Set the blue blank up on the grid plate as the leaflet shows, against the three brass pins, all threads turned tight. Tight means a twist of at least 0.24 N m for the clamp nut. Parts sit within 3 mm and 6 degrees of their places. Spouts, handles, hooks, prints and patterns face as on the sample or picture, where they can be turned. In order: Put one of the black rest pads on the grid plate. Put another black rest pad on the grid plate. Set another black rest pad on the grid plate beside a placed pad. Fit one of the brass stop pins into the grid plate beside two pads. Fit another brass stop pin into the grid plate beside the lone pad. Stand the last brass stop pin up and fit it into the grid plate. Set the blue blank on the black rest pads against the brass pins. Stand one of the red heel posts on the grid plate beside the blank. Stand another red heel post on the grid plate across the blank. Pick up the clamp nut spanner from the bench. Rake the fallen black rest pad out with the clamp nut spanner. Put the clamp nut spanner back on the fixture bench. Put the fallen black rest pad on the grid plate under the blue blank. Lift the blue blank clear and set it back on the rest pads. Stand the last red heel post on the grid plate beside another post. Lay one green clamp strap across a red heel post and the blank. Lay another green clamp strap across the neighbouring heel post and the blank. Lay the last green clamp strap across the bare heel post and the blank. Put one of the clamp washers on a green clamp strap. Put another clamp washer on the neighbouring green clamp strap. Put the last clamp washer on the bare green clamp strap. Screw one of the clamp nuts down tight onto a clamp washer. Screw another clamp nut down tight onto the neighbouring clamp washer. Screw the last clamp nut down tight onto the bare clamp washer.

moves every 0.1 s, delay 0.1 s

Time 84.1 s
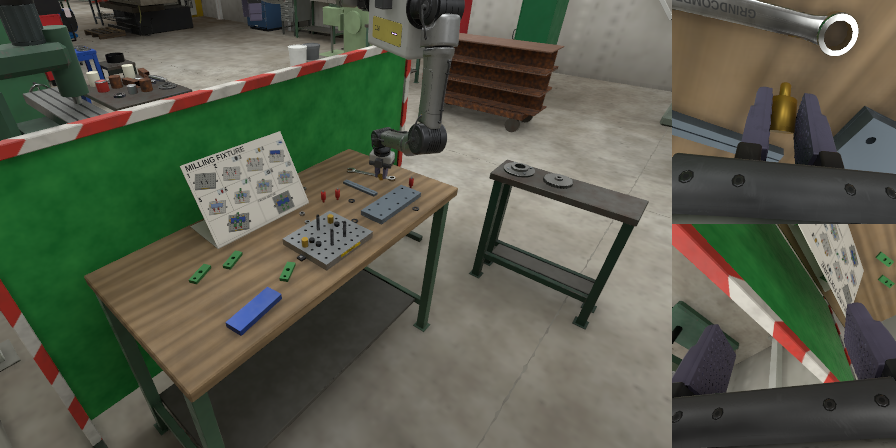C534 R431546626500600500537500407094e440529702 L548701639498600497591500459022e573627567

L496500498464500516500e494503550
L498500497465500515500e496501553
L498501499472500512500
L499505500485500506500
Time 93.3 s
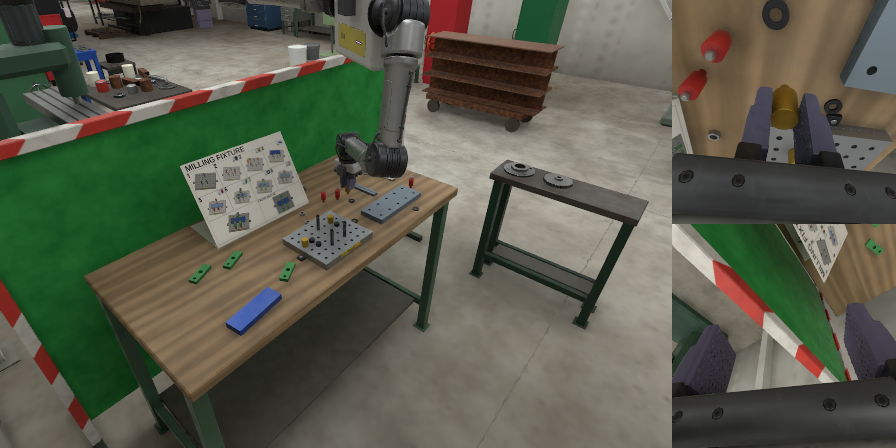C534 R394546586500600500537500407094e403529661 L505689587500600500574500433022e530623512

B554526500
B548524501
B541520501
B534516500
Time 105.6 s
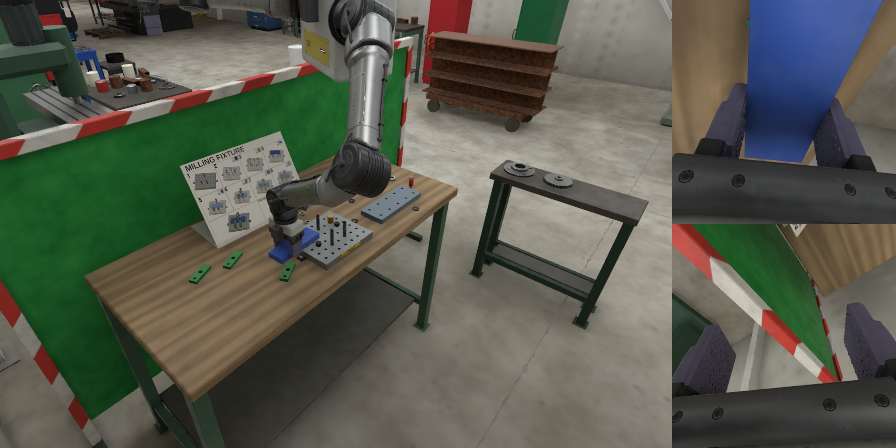C534 R373546562500600500537500407094e382529638 L465685497500600499577499436056e513597447

L527488547501502500500e506515513
L527488547501502499500e505516516
L526491546501502499500e504518520
L524500543501502500500e504519522
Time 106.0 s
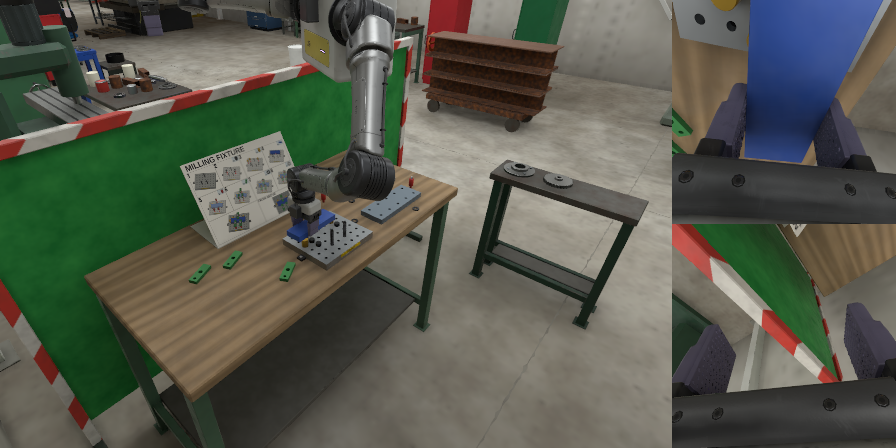C534 R373546562500600500537500407094e382529638 L477680518500600499575500434056e516604454

L521511537501502500500
L515524526
L509532516
L505527507
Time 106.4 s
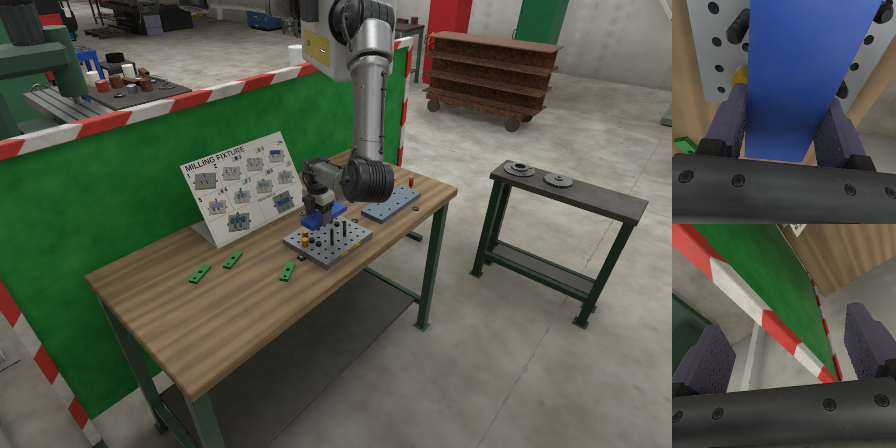C534 R373546562500600500537500407094e382529638 L485688532500600500574500433056e517612464

L501517502
L500507499e496501502
hold
hold
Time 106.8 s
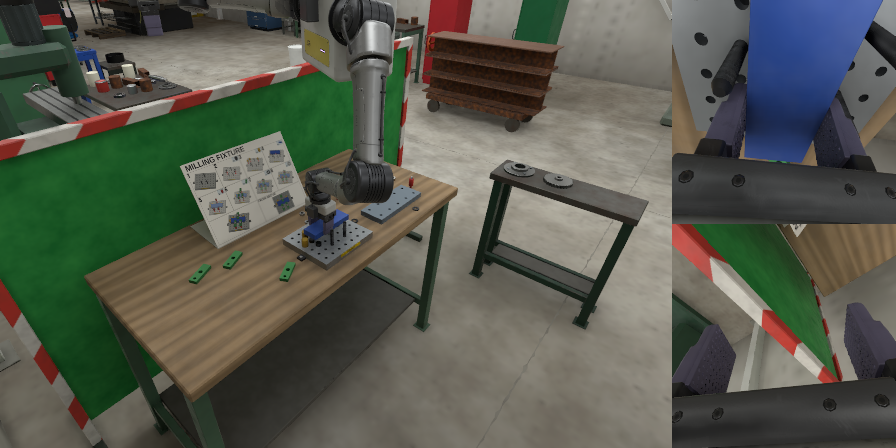C534 R373546562500600500537500407094e382529638 L486695533500600500574500433056e517613466

hold
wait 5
L500499500
L500501500501500499500
L500502500
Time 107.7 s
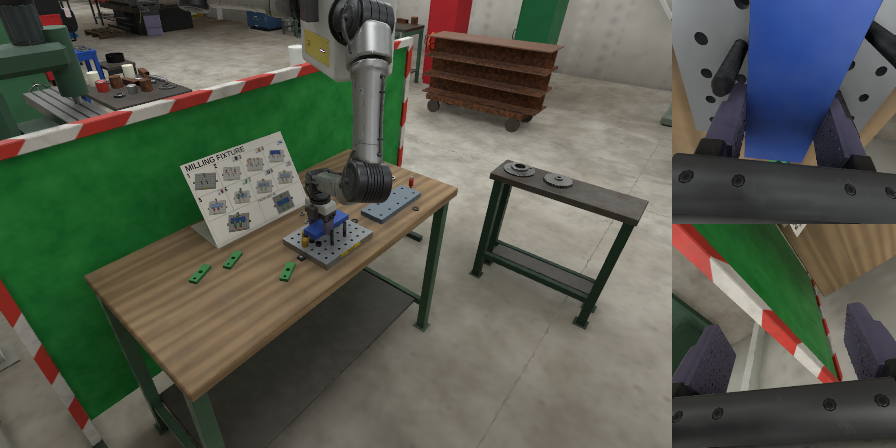C534 R373546562500600500537500407094e382529638 L486695533500600500574500433056e517613466

L499503500
L500504500
L500504500
L500503501
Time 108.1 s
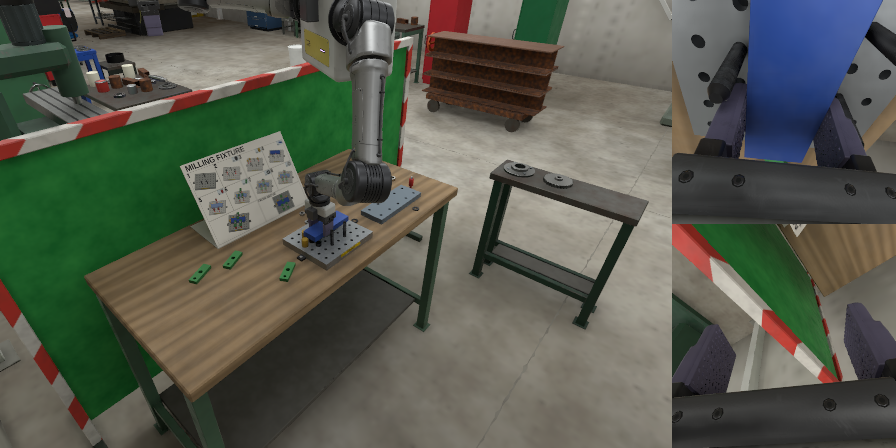C534 R373546562500600500537500407094e382529638 L486697532500600500574500433056e517614466

L500503500
L500504500
L500504499
L499503500
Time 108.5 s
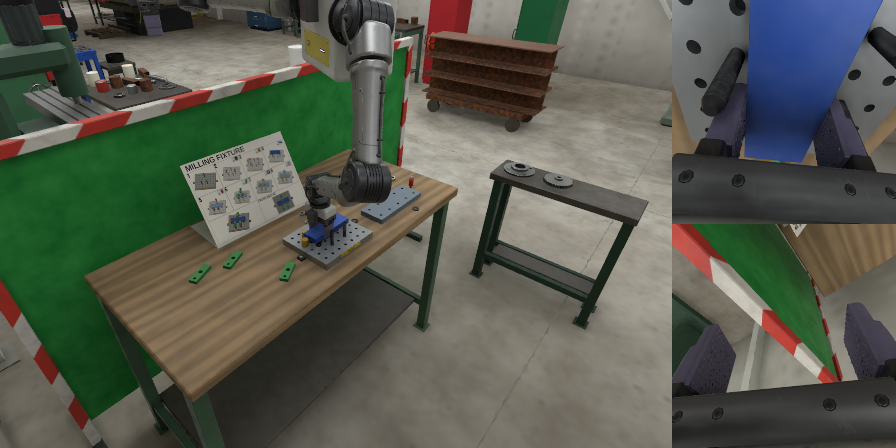C534 R373546562500600500537500407094e382529638 L486699533500600500574500432056e516615468

L498501500
L497500500500500500510
L498500500500500500506
hold
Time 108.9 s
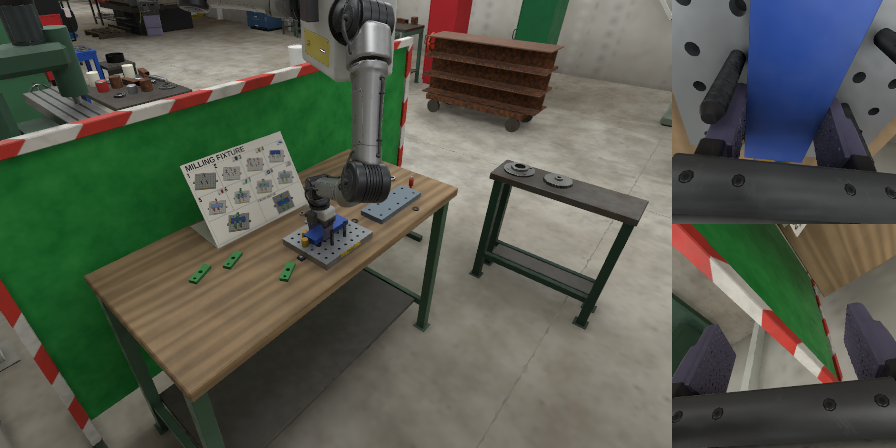C534 R373546562500600500537500407094e382529638 L485700533500600500574500432056e516615468

hold
hold
hold
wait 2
L500494500
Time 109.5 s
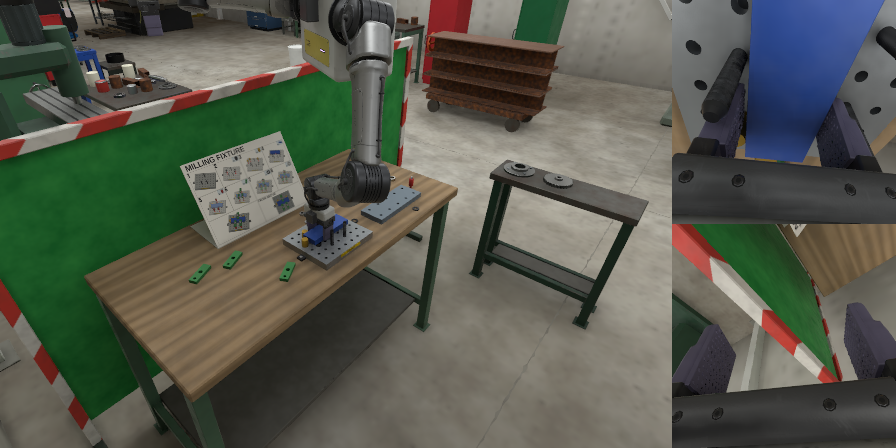C534 R373546562500600500537500407094e382529638 L485700533500600500574500432062e516615468

L500487500
L500477499
L500469499e499492487
L499469494
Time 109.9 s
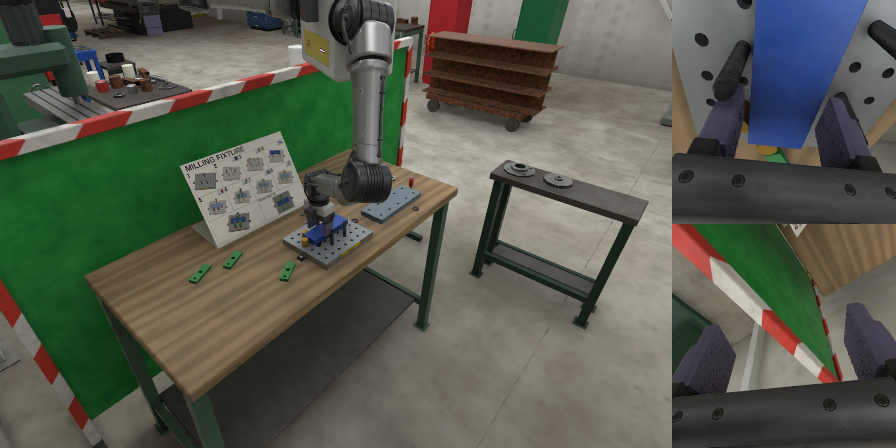C534 R373546562500600500537500407094e382529638 L485693533500600500574500433062e516612464

L497474486
L494481472
L490486459
L488489452e502472469
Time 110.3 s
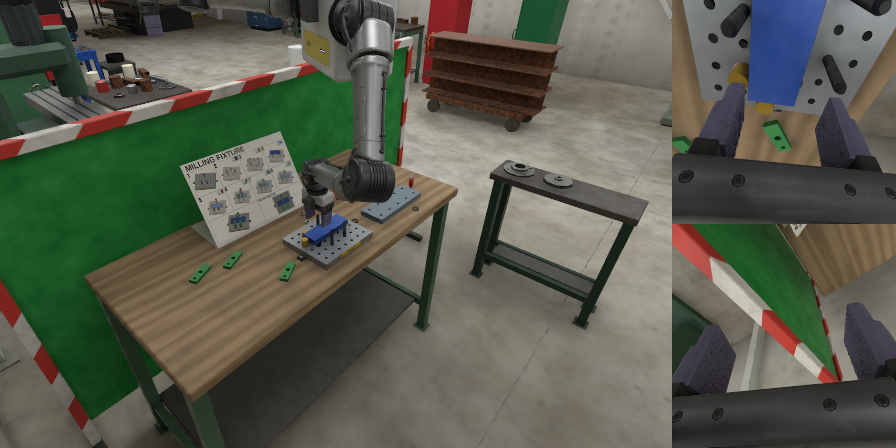C534 R373546562500600500537500407094e382529638 L483682524500600500574500433062e518605454

L488489451e502470470
L488489451e504469472
L489490451
L489491455
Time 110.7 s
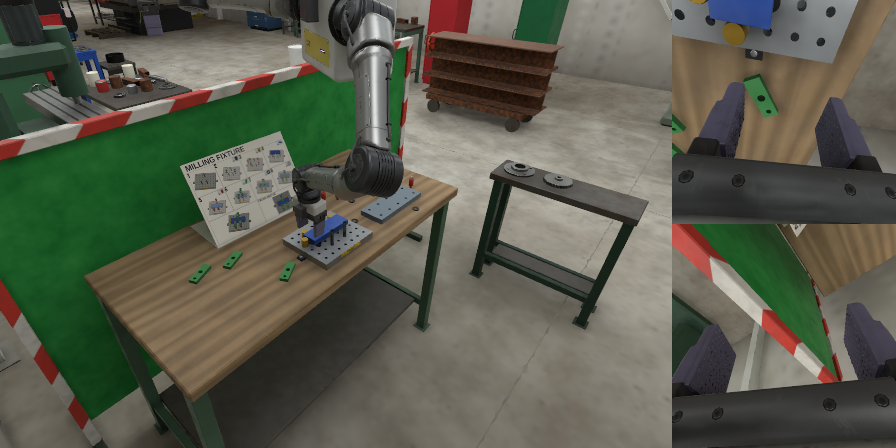C534 R373546562500600500537500407094e382529638 L478677503500600500574500432062e520592442

L490492461
L493494472
L496496483
L498498493
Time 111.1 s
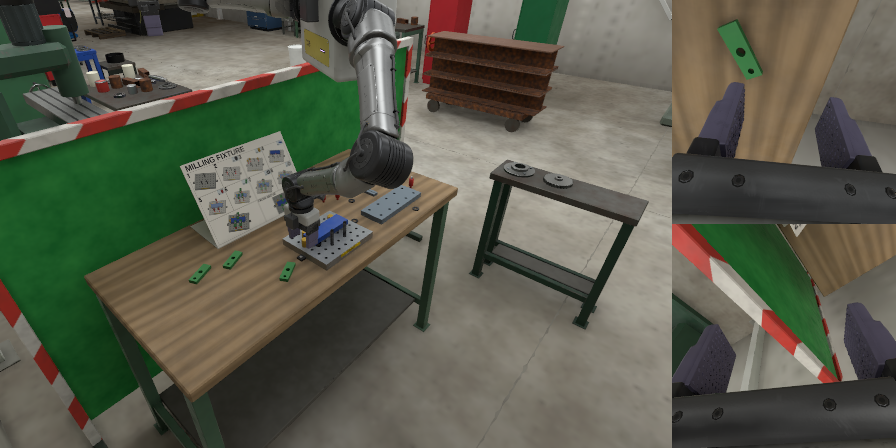C534 R373546562500600500537500407094e382529638 L474674488500600500574500433062e522584437

hold
hold
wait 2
L501500499
B498500504
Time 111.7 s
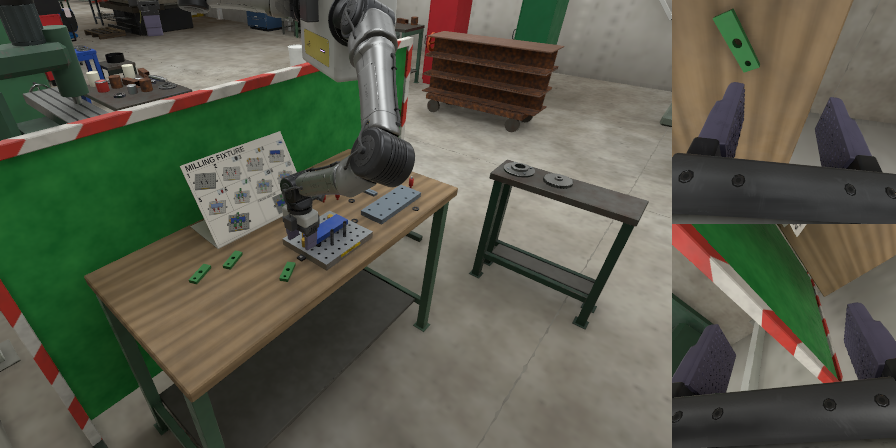C534 R373546562500600500537500407094e382529638 L474674487500600500574500433062e522584437

B496499510
B494497517
B492496524
B489495531
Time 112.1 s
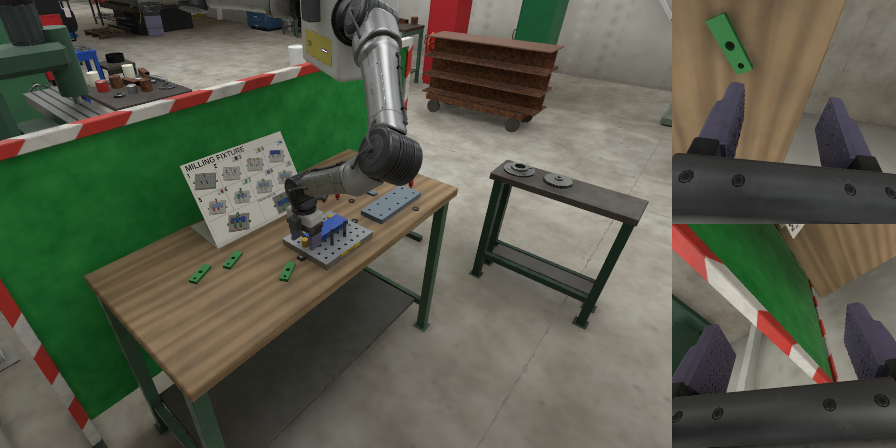C534 R375546559500600500540500408094e381529634 L478674487500600500576500435062e530584439

B486494538
B483493545
B481493550
B478493556
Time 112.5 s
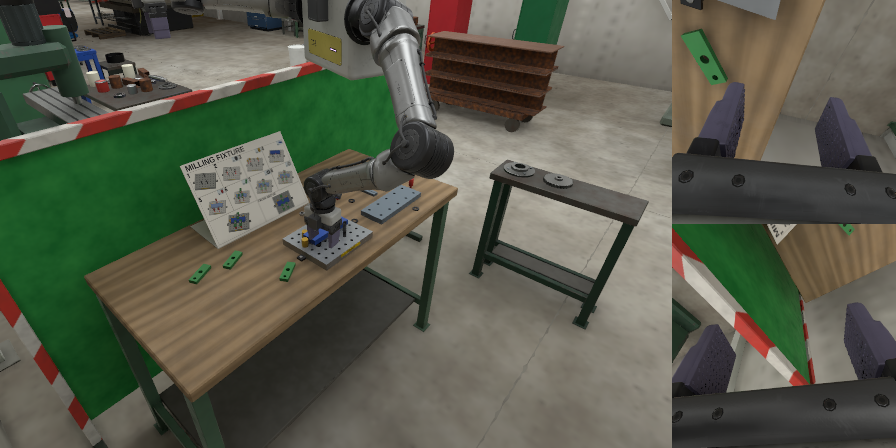C534 R383546548500600500551500414094e380529622 L494674489500600500584500445062e553584449

B475493561
B472493566
B469494570
B466496574
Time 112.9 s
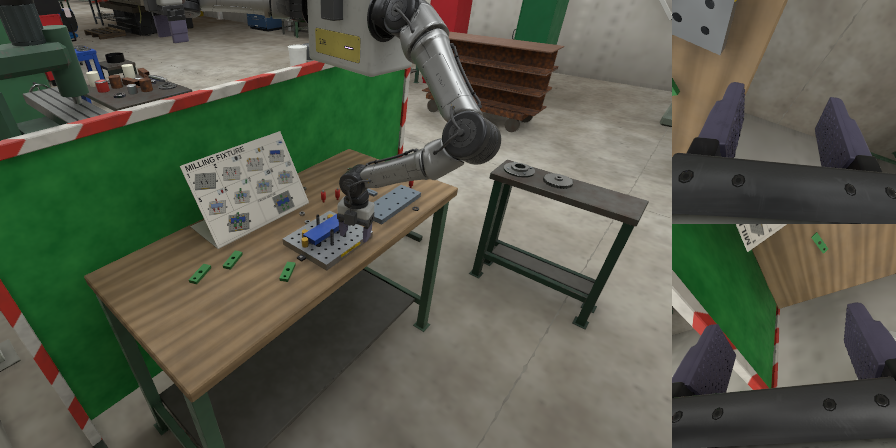C534 R399546533500600500566500425094e383529604 L520674496500600500592500462062e587584469

B464497577
B462499580
B460502582
L501500500 B459504583
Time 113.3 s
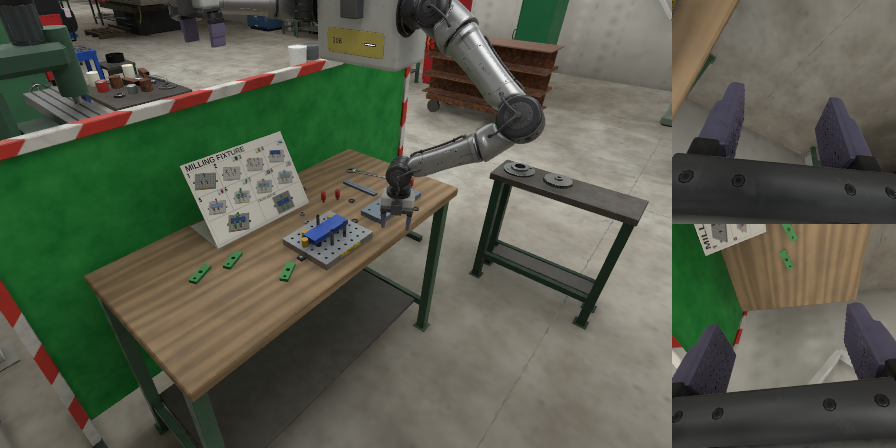C534 R427546518500600500582500443094e395529583 L553674510500600500599500485062e625584500

B459507584
B460509584
B461511584
B463514583
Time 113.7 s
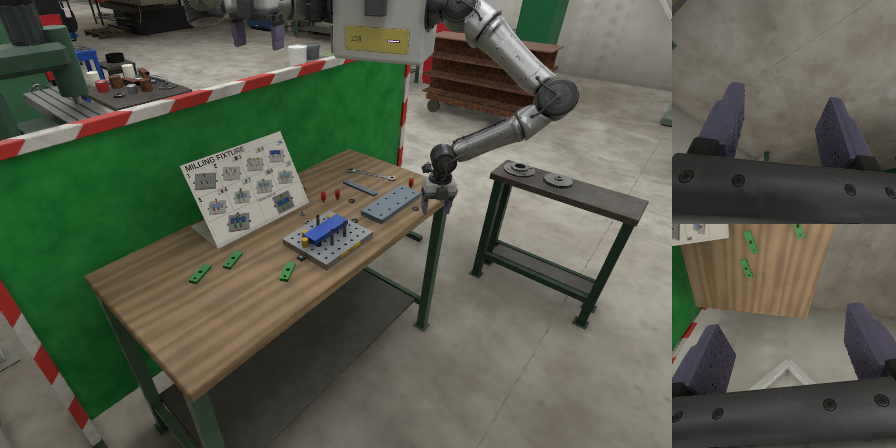C534 R463546508500600500594500466094e416529562 L587674532500600500599500510062e660584540

B465516581
B467517579
B470519577
B473519573
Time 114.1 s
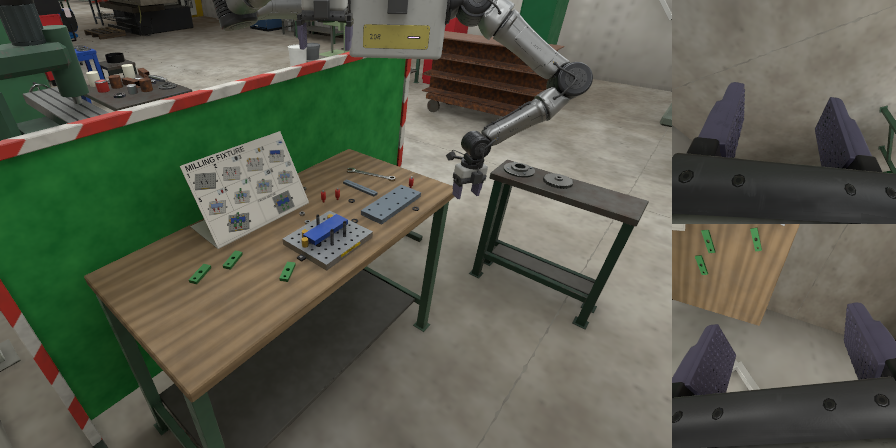C534 R503546504500600500599500489094e444529545 L617674558500600500594500534062e686584582

B476518569
B479518564
B482518559
B485516554
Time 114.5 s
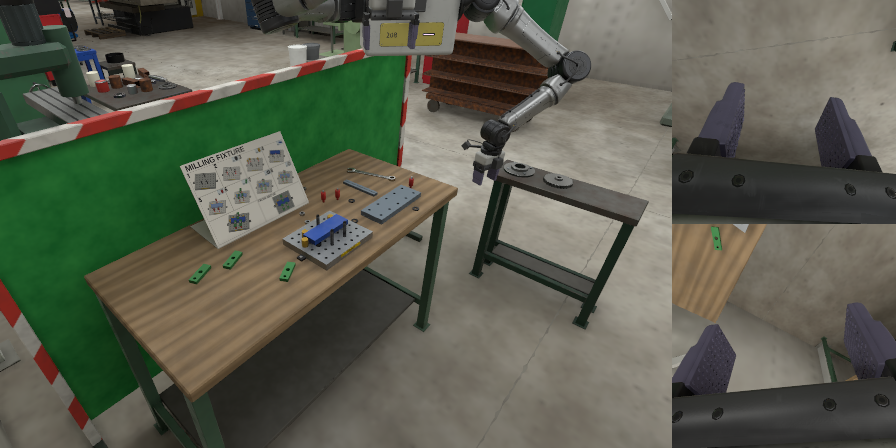C534 R538546506500600500600500510094e471529534 L639674582500600500585500552062e701584618

R500500500 B487514549
B490513543
B492511536
B494509529
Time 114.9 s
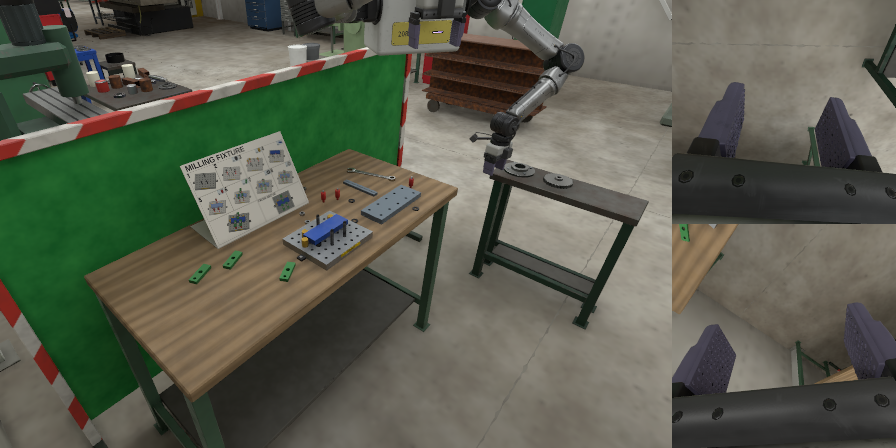C534 R563546509500600500597500524094e491529528 L651674599500600500577500564062e707584642

B496507522
B497505515
B498502508
hold
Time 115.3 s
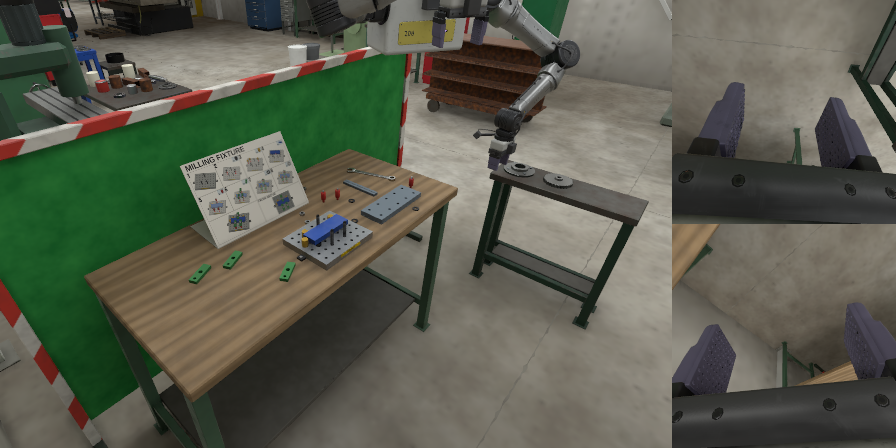C534 R573546512500600500595500530094e498529527 L656674607500600500573500568062e709584651

hold
hold
hold
hold
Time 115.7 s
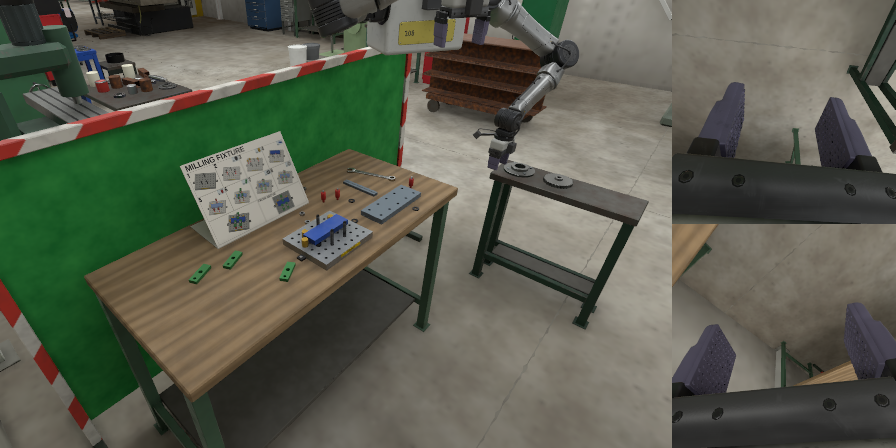C534 R573546512500600500595500530094e498529526 L656674607500600500573500568062e709584651

R500495501
R500491502500500500460e500487501
R501496507500500500460e496486502
R501507513500499500460e492488503
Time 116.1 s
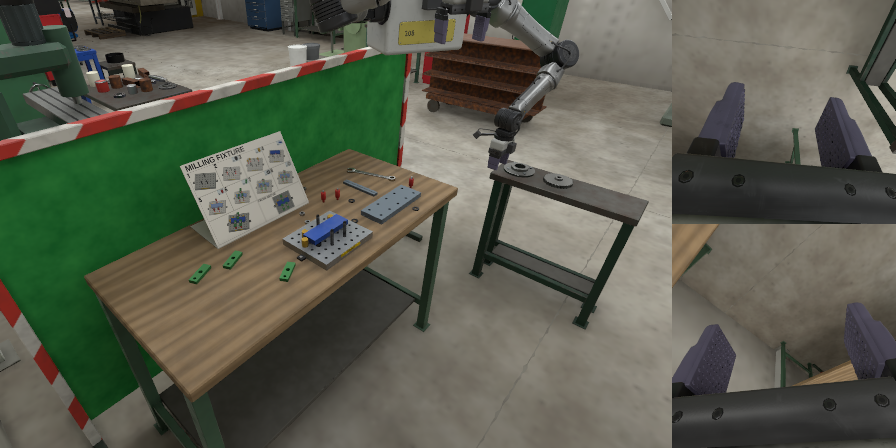C534 R573544513500600500595500530094e497525527 L656674607500600500573500568062e709584651

R501521521500498500500e488490504
R501531526500498500460e488499503
R501538530500498500460
R502542533500498500465
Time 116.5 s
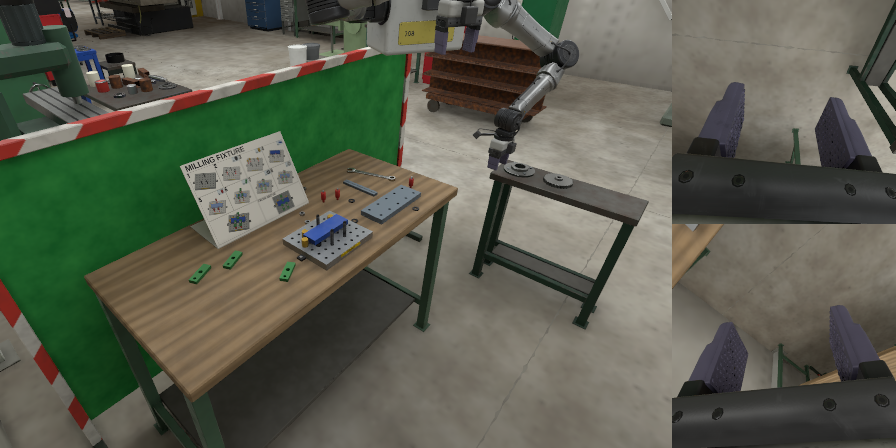C534 R573556524500600499594500533062e493525528 L656674607500600500573500568062e709584651

R502542534501498500500
R502542534501498500500
R502542533500498500500
R502542533500498500500
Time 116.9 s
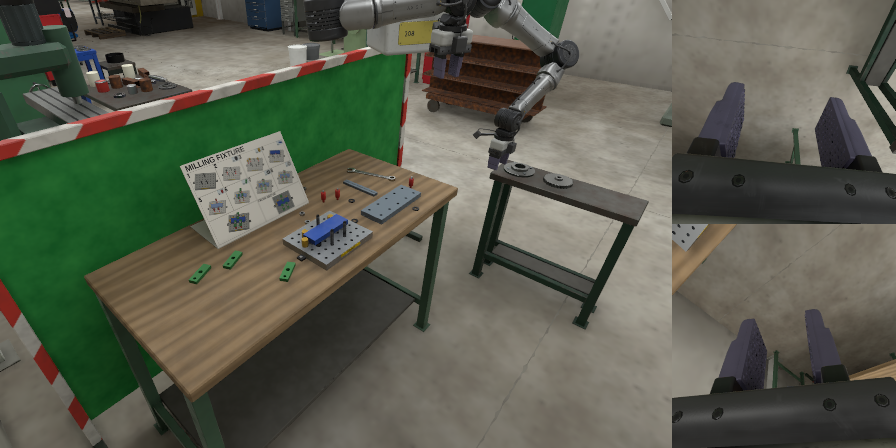C534 R574575539499600500593501535036e494535527 L656674607500600500573500569062e709584651

R502542533500498499500
R502542534500498499500
R501541534500497500500
R502541533
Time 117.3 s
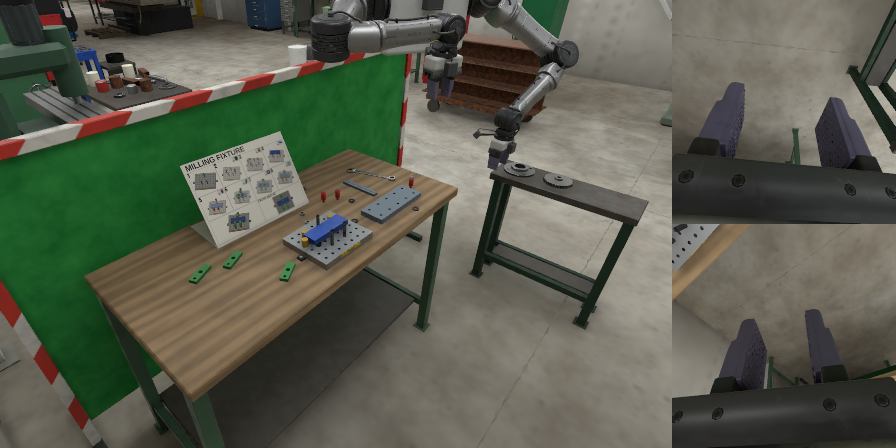C534 R575593553500600499592500539036e498547527 L656674607500600500573500569062e709584651

R502542533501498500500e514527502
R502542534501498500500
R502541533500498500500e515538508
R502542534500498500500e514542511
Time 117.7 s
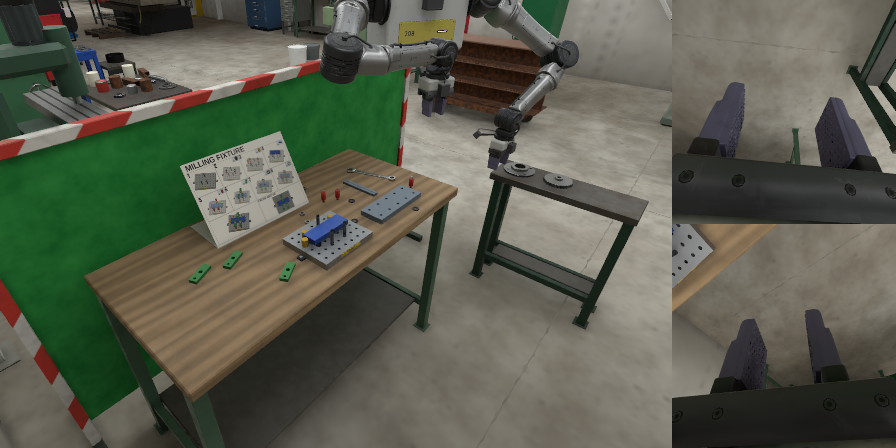C534 R576611568500600500591500541036e504561529 L656674607500600500573500569062e709584651

R501542534500498500500
R502542533500497500500
R502542533
R502542534500498500500
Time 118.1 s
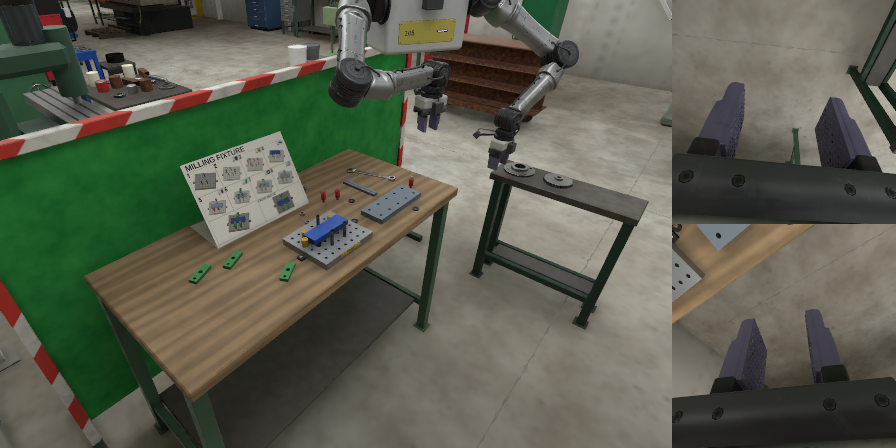C534 R577630582500600500590500544036e510578535 L656674607500600500573500568062e709584651

R501542534500498500500
R502541533500498500500e514530519
R502541533500498500500e514529520
R502542533500497499500e512529522
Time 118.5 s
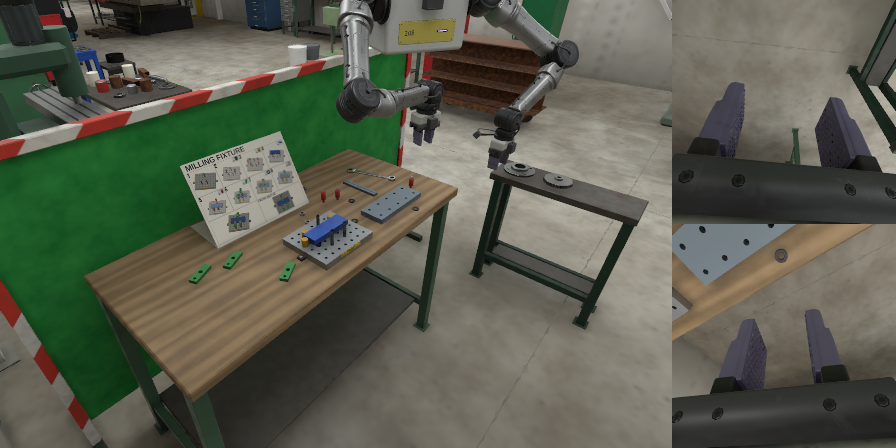C534 R578648597500600500588501547036e517592544 L656674607500600500573500569062e709584651

R501542534e511529524
R502541533500498500500
R502541533500498500500
R502542534500498500500
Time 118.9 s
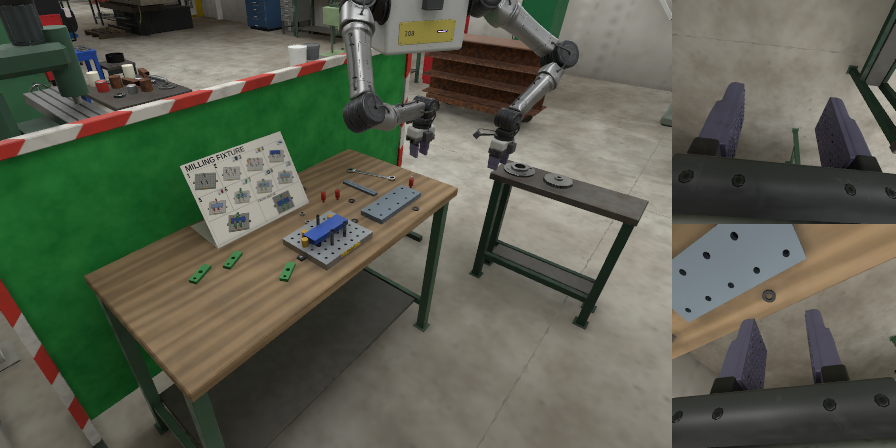C534 R578667612500600500586500550036e521604555 L656674607500600500573500569062e709584651

R501542534500498500500e511523529
R502540533501498500500e512520529
R502537529501498500500e510518528
R501533525500498500500e508515526
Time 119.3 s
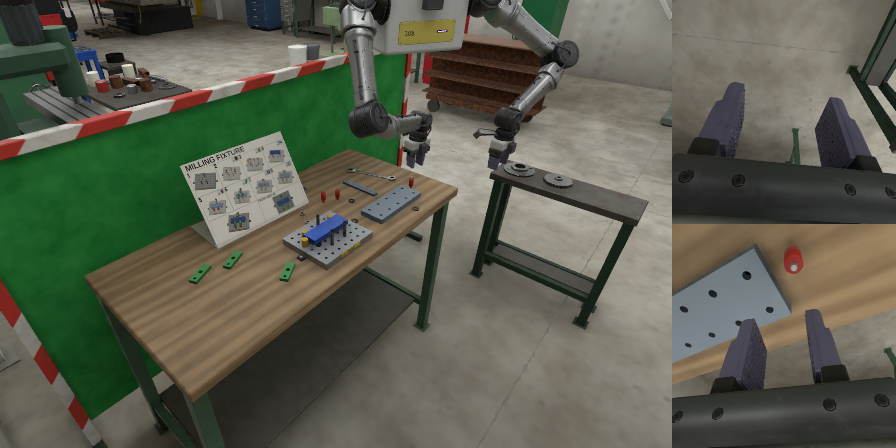C534 R579685626500600500585500553036e526614568 L656674607500600500573500569062e709584651

R500525516e505510518
R500517507e502505510
R500508501
R500502500
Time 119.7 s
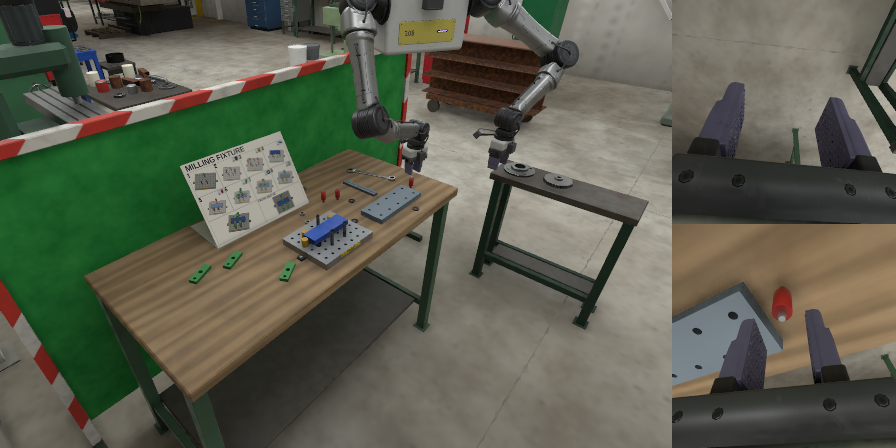C534 R579693630500600500584501554036e528617574 L656674607500600500573500569062e709584651

hold
hold
R500503499
R500507499500499499500
R499512499
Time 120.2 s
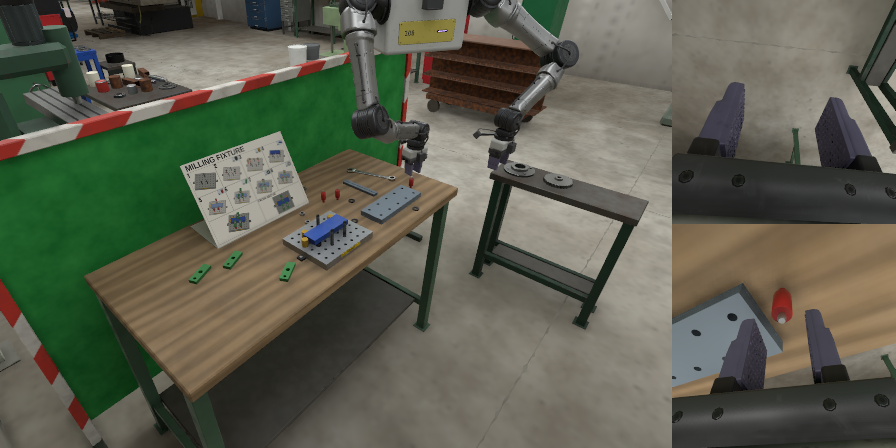C534 R579694630500600500584500554036e528617574 L656674607500600500573500569062e709584651

R498516499
R499518499
R500517500
R501513500e495506510
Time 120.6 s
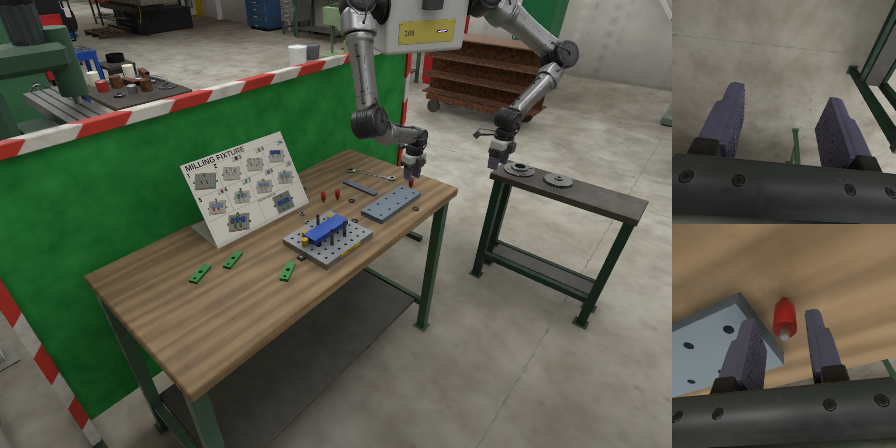C534 R579701630500600500584500554036e527618577 L656674607500600500573500569062e709584651

R500508500e492506510
R499504501
hold
hold
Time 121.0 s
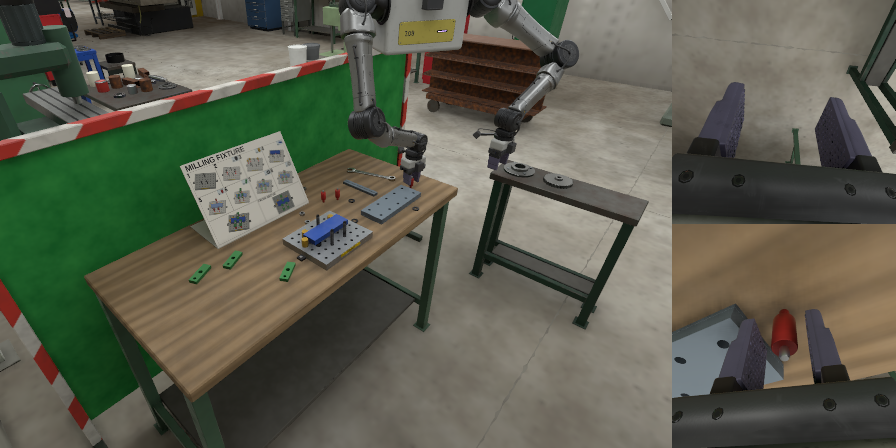C534 R579704630500600500584500555036e525620580 L656674607500600500573500569062e709584651

R500500500500500500464
hold
hold
hold
hold
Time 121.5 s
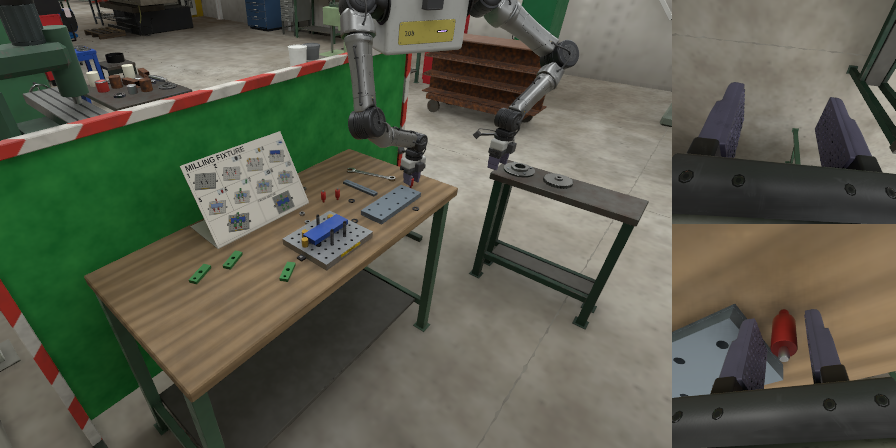C534 R579704630501600500584500555026e525620580 L656674607500600500573500569062e709584651

hold
hold
hold
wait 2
R500494500
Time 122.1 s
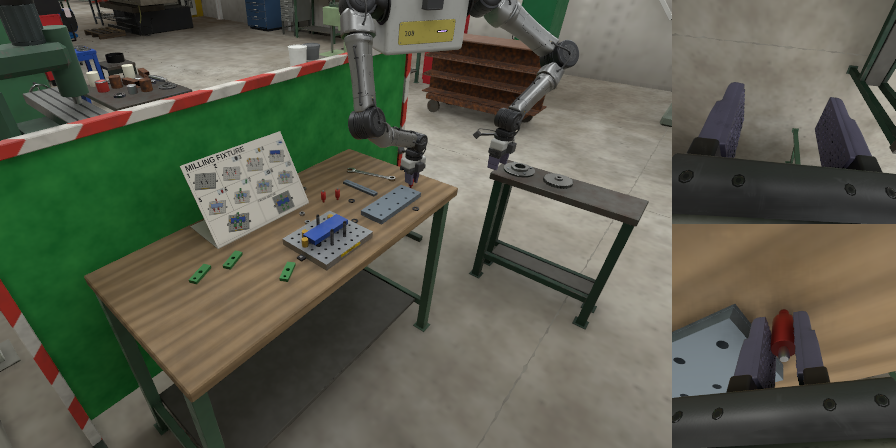C534 R579704630500600500584500555019e525620580 L656674607500600500573500569062e709584651

R500487500
R498482498
R495480496
R486484489
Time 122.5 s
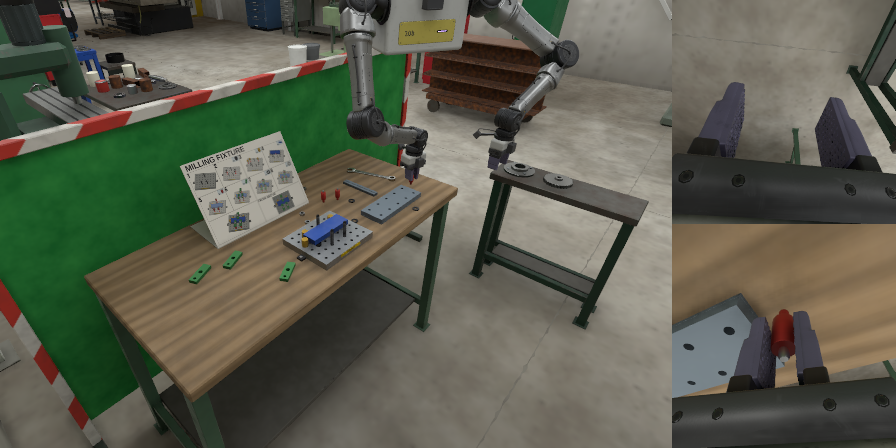C534 R578697629501600500584500554019e523619577 L656674607500600500573500569062e709584651

R476491481500498500500e479489478
R465494473500497500500e472485473
R461494469500497500500e465481472
R457495467500497500500
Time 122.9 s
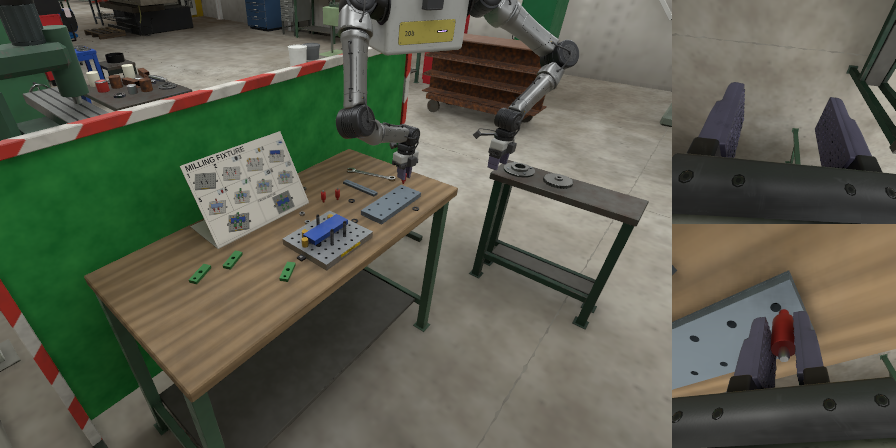C534 R564693618501600500582499557019e511613566 L656674607500600500573500569062e709584651

R458495467500497500500e451481484
R458495467500497500500e451479487
R457494468500497500500e455476487
R458494467500497500500e453475493
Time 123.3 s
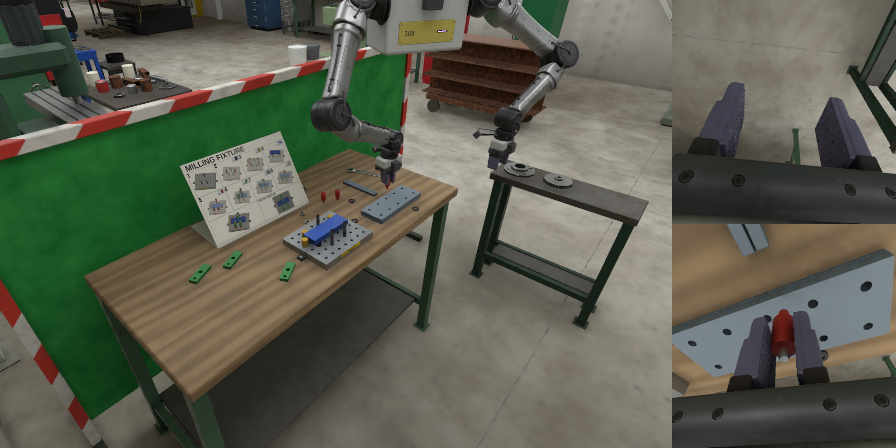C534 R546691604501600500579499561019e491603560 L656674607500600500573500568062e709584651

R458495467500497500500e455473496
R458495468500497500500
R459494466500497500500e461471498
R458494467500497501500e461472503
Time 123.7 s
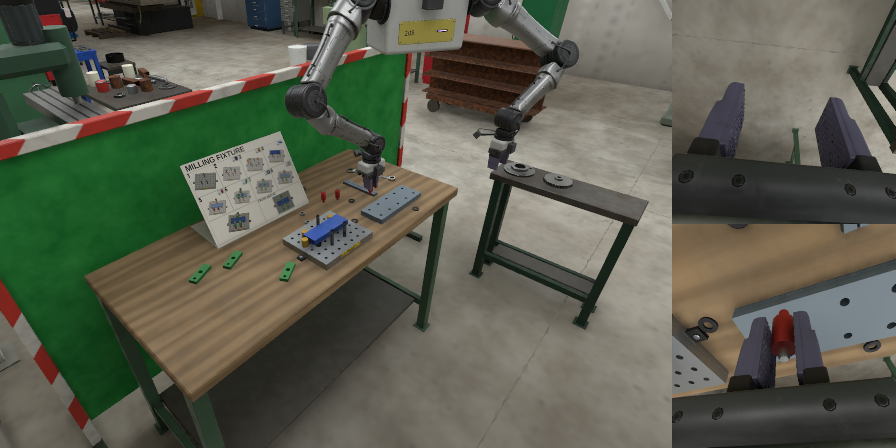C534 R528688590501600500576499565019e472591558 L656674607500600500573500568062e709584651

R457494468500497500500e466470502
R458495467500497500500e471469501
R458495466500497500500e470472507
R457494468500497500500e473473508
